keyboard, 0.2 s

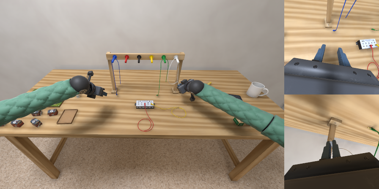R 276 544 792, -17 51 85, -85 36 -39, 7. L -250 506 647, 21 74 63, 95 0 -31, 40. Camera 644, 0 62 78, 100 0 0

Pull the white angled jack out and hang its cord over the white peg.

R> x7
